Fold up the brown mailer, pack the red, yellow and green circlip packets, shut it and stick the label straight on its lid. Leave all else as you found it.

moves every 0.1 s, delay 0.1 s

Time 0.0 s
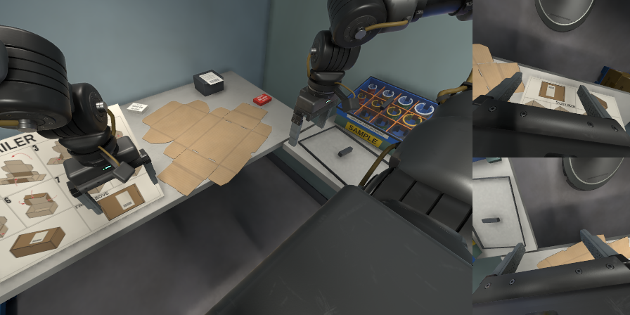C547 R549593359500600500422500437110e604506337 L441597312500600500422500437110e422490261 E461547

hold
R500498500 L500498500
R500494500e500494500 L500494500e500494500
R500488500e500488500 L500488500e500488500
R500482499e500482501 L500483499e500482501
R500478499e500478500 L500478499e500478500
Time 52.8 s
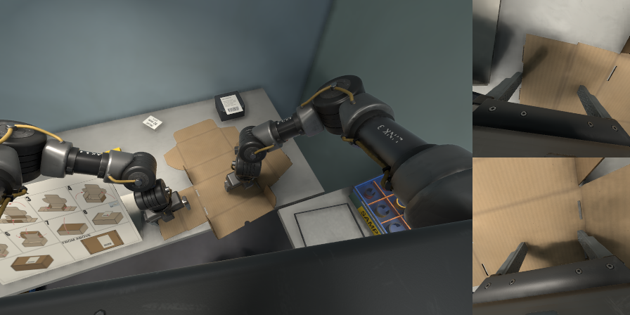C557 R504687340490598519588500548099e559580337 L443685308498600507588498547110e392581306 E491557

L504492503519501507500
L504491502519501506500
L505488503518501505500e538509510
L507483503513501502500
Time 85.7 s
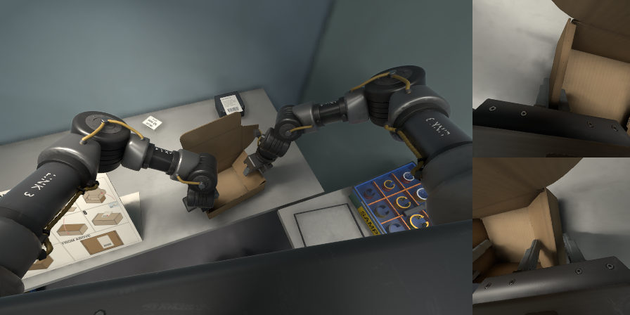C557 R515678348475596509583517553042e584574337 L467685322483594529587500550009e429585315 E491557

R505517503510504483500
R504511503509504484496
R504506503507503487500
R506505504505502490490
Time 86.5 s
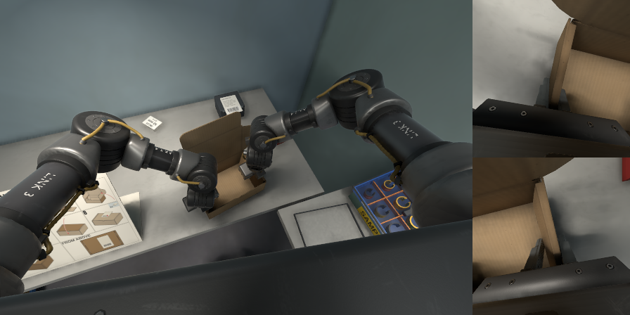C557 R516683349498597523587491548028e567577338 L467685322483594528587500550009e429585315 E491557

R503503502500500498490e496498501
R502503502499499502490
R501503501497498504490
R501503501497498505492
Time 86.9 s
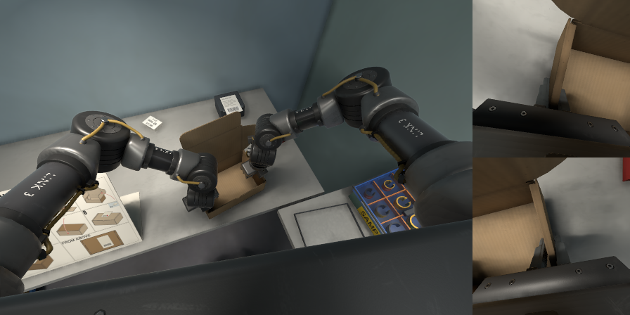C557 R518683350493598521587495549012e570576338 L467685322483594528587500550009e429585315 E491557

R500503500498499503495
R500503501499500500495
R500503501500500500495
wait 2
R500505501501500500507
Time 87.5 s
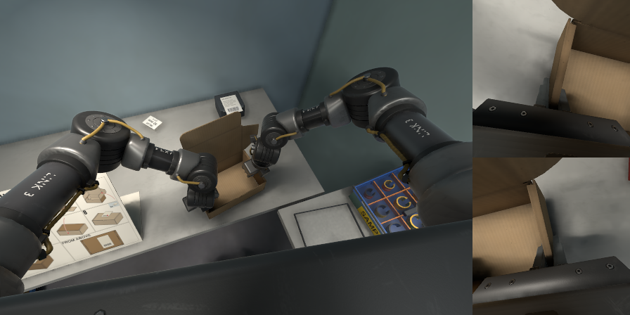C557 R518683350489598518586500550009e574576338 L467685322483594529587500550009e429585315 E491557

R500509502503500502500
R499513502506500504500
R499514503507499504500
R500515503506499504500
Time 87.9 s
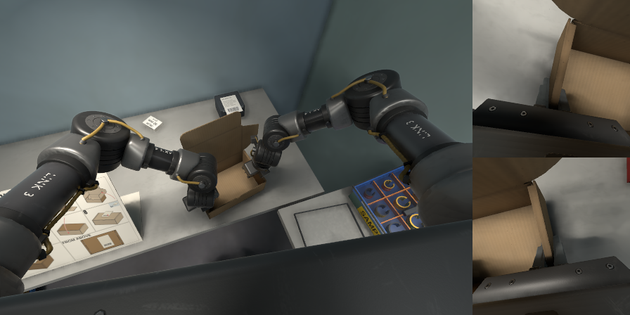C557 R517683351487596523587500550010e575577338 L467685323484594529587500550009e429585316 E491557

R500515503506499504500
R500515502505499504500
R500515501
R501515500
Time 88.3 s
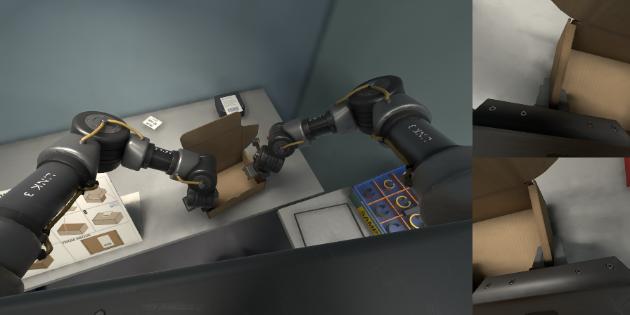C557 R517684352482594531586500550010e578580337 L467685323484594529587500550009e429585316 E491557

R501516500
R501517500
R501517500500499500500
hold
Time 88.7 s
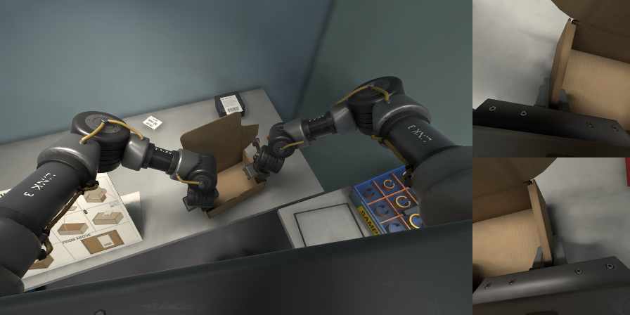C557 R517685352483594530587500550010e578580337 L467685323484594529587500550009e429585316 E491557

hold
R502509500 L497502502
R502503500 L496500502
R504501500501501501500 L496499505502502502500
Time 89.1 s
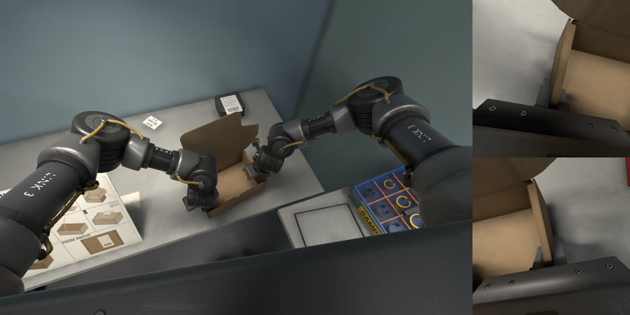C557 R517685351483594530586500550009e578580336 L467685322484594529587500550009e430585315 E491557

R505500499501503501500 L495499508502504502500
R508500498501506500500 L495499512502507502500
R510501497500509500500 L495499516501510501500
R512501497500512500500 L496499521501512501500
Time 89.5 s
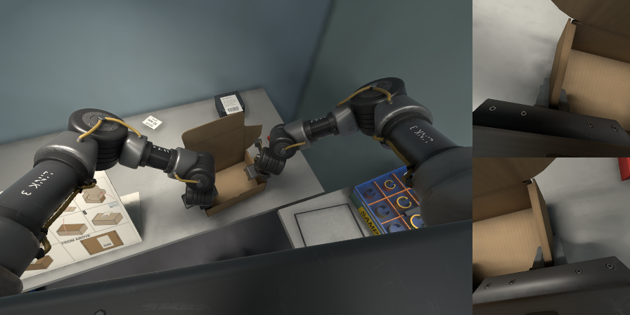C557 R518684350484593532590500543009e580580335 L467685325485594531590500543009e429584315 E491557

R512501497500513500500 L497500524501514501500
R511501497500513500500 L497500525501514501500
R510502496499512500500 L497499523500513501500
R509502496500510500500 L498499519501511501500e490498499
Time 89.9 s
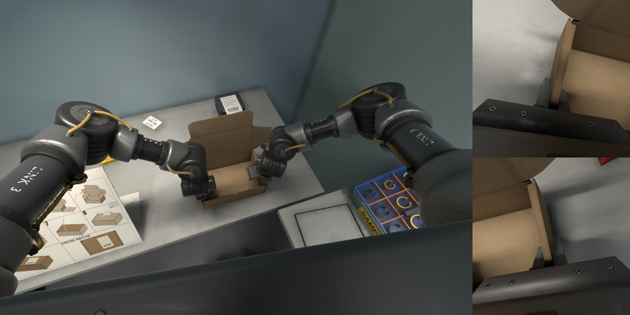C557 R522684349490593535597500526009e581582334 L466685334491594533597500525009e425580316 E491557

R507501497500508500500 L498499516501509501500e490502498
R506501498500505499500 L498500510
R504501499500502500517 L497500506501502501516
L498498503
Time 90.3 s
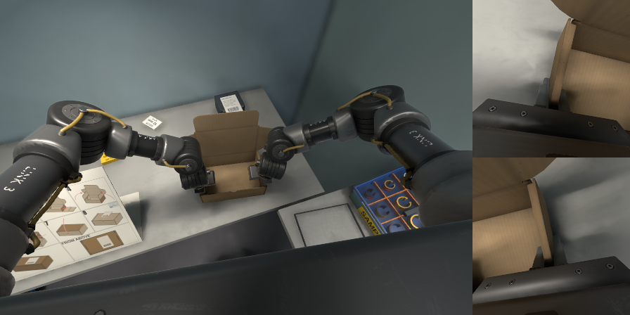C557 R524684348494593535599501515009e580584333 L467684339494594534599501514009e422579316 E491557

R504499499499499500500 L498496502502500501500
R503494500498499500500 L499492501500499500500
R501486501496500500500 L500485500497500500500
R500471500492500499500e499475509 L500471500492500499500
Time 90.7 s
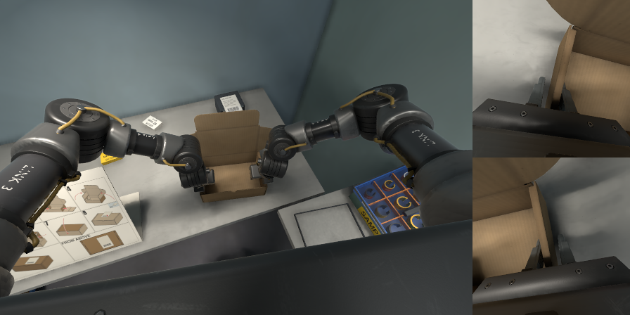C557 R525683348494594533599501515026e581583334 L466682340494594534599501514025e421578316 E491557

R500459500488499498504e498465512 L500460499488500498505
R500453500487499498500e498463511 L500454499487499498500
R501457499489500498500e499465509 L501457498489499499500
R501469499492500498500e498475506 L501469499493500499500
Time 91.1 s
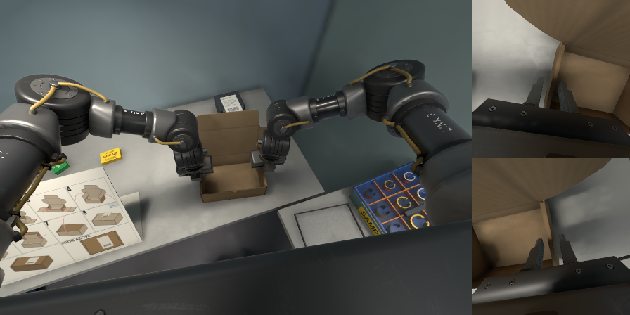C557 R525667348496598518599501516030e582571337 L467666339496598520599501515030e419567319 E491557

R501481500 L501482499495500499500
R500492500498500499500 L500492500
hold
hold
